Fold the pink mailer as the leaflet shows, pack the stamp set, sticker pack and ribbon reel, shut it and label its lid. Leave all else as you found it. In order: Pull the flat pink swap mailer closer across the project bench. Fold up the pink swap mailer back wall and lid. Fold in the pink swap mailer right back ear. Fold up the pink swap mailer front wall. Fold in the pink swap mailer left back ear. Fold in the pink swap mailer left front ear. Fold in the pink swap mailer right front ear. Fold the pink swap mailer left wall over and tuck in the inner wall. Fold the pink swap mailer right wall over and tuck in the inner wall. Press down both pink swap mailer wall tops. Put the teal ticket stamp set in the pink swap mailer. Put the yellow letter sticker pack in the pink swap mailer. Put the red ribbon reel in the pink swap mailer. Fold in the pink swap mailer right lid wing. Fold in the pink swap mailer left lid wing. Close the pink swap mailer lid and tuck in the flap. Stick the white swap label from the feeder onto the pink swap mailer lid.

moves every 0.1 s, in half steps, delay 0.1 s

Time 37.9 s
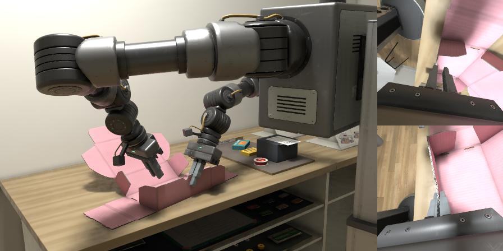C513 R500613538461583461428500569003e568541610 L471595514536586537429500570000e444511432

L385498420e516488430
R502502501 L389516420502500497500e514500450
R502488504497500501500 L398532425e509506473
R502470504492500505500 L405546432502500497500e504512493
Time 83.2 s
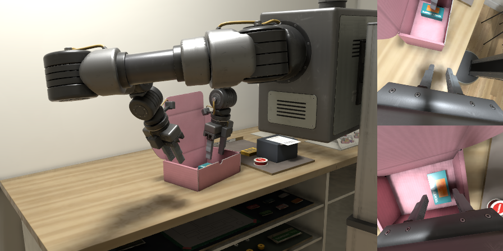C513 R522604592487598512566500575060e571507620 L490590533534587537575500433030e442518452

R556452536e557458537
R602472575500502500532e610472566
R626484605498506499500e643480573
R619484617495510497500e651480562
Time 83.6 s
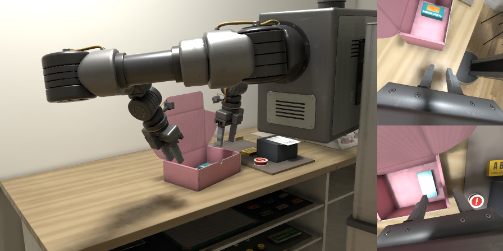C513 R538596605487598512567500574075e590501631 L490590533534586537575500433030e442518452

R606484619494514494500
R592480615494518494500
R581482611496518495500
R566490604496518495500
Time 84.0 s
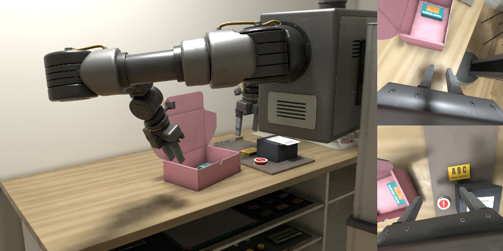C513 R558593628491599509575501566092e617499638 L490590533534587537575500433030e442518452

R542518590496516495500
R514542567496514495500
R499538537
R494514510501504498500
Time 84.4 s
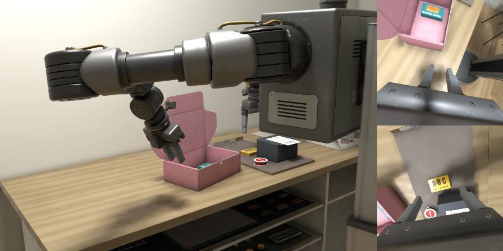C513 R563598642495600506581501559092e622502639 L491590533533587537575500433030e442518452

R498500499
hold
hold
hold
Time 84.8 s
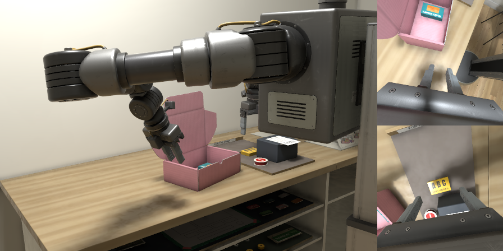C513 R563598642495600507581500558092e621503639 L491590533533587537575500433030e442518452

hold
R498502499
hold
hold
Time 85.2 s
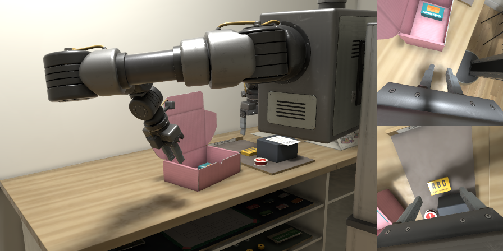C513 R563598642495600507581500558092e621503639 L490590533534587537575500433030e442518452

hold
R496552495500494500500e486520501
R493598491500490500500
R495604492500492500500
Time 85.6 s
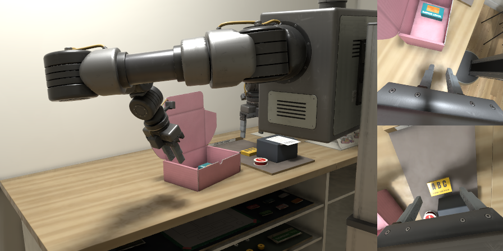C513 R562608641495600507579500561092e618507638 L490590533533587537575500433030e442518452

R497574498
R498546499
R501528498
R501512498
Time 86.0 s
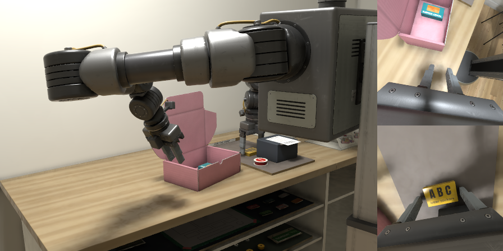C513 R562619641495600507578500562092e616515638 L490590533533587537575500433030e442518452

R500504500500500500479
hold
hold
hold
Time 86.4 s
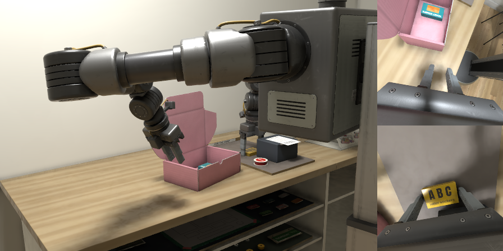C513 R562620641495600507578500562074e616515638 L490590533534587537575500433030e442518452

hold
hold
R500494500
R500468500
R500434500
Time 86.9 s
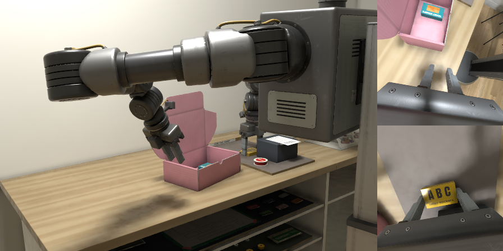C513 R562619641495600507578500562074e616514638 L490590533534587537575500433030e442518452

R500396500
R501380498
R501414498e513446498
R500464500e499470497
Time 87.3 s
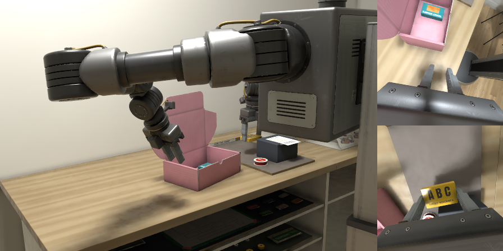C513 R562599641494600507578500562074e621502638 L490590533534587537575500433030e442518452

Re494496499
hold
hold
hold
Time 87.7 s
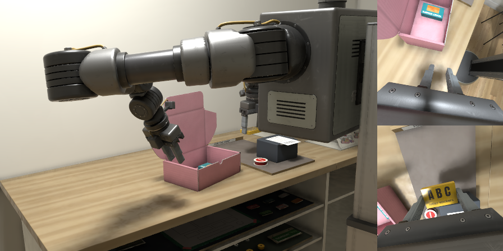C513 R562597641495600507578500562074e620501638 L490590533534587537575500433030e442518452

hold
hold
R501498498
hold
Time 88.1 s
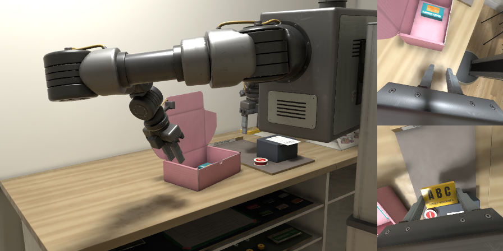C513 R562597641495600507578500562074e620501638 L490590533533587537575500433030e442518452

hold
hold
R496482456500482500500
R488470411500464500500
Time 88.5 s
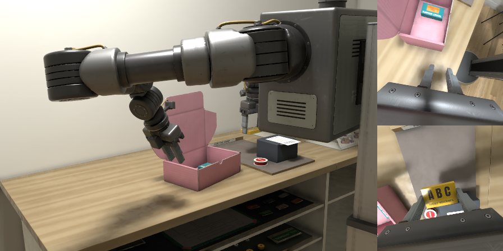C513 R562597641495600507578500563074e620500638 L490590533533587537575500433030e442518452

R462474389500444500500
R436492389500430500500e418486486
R418502395500422500500
R416506403500420500500
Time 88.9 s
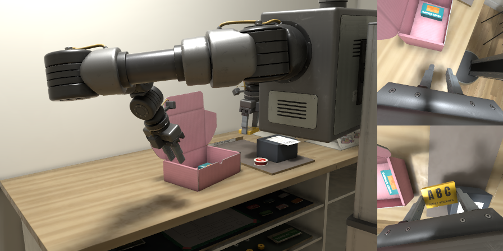C513 R553593619492600504546500589074e606497636 L491590533533587537575500433030e442518452

R416504406500420500500
R419504410500422500500
R420502415500424500500e403496456
R419502417500422500500e406494451
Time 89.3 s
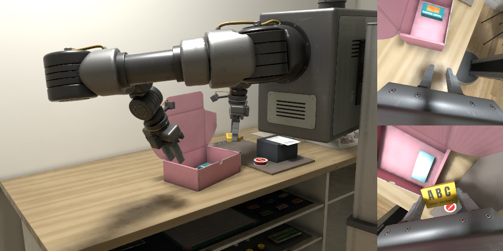C513 R536594600491600500491499600074e585498628 L491590533533587537575500433030e442518452

R421502422500422500500e412494448
R423504426498424499500e415498443
R427504431499430502500e424496441
R431504433499440502500e429498439
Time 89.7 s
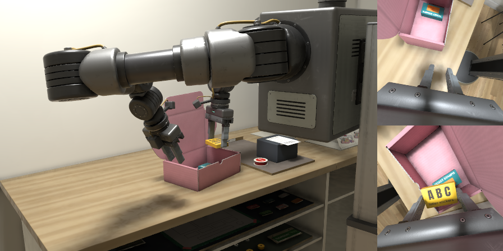C513 R520595585494600495441500581074e568497616 L490590533533587537575500433030e442518452

R435506440500464500500e435506440
R438510447500486500500
R451520461
R463534476
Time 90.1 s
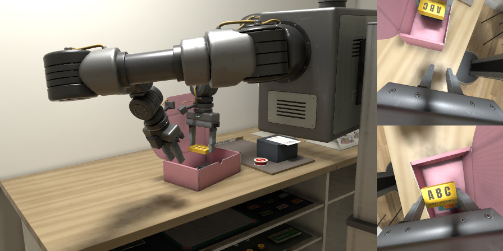C513 R507596573495600494425500566074e556499605 L490590533533587537575500433030e442518452

R479562492
R490586501
R498592503
R499578502
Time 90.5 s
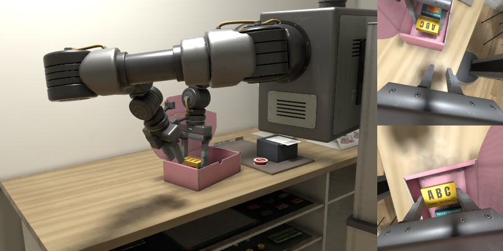C513 R503610571495600493425500566074e552511601 L490590533533587537575500433030e442518452

R502556501
R501536498
R502518501
R500506500500500500507
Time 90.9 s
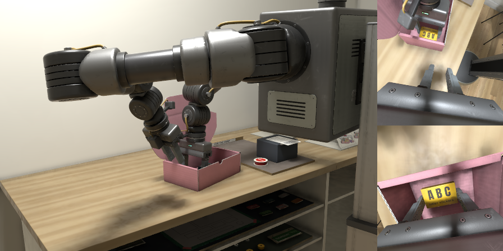C513 R503621571495600494425500566074e552517600 L490590533533587537575500433030e442518452

hold
hold
hold
hold
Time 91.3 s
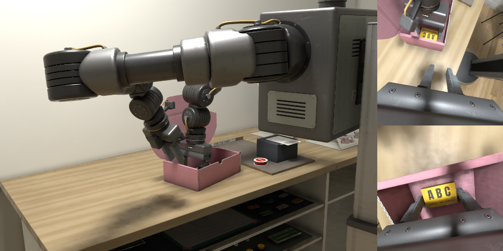C513 R503621571495600493425500566081e551517600 L490590533534587537575500433030e442518452

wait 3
R502500501
hold
hold
R500500500
hold
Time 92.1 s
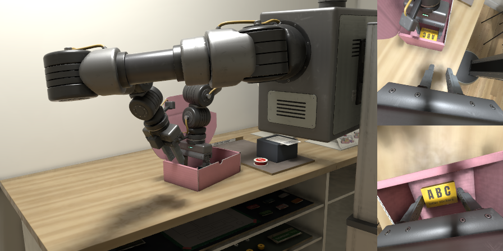C513 R503621571495600493425500566081e552517600 L490590533534587537575500433030e442518452

hold
R500466500
R500434500
R503418499
R508428495
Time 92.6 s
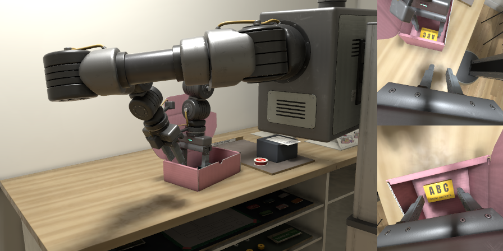C513 R503611571494600494425500566081e553510602 L490590533534587537575500433030e442518452

R508430495
R512438503
R555458544
R604478588500502500489
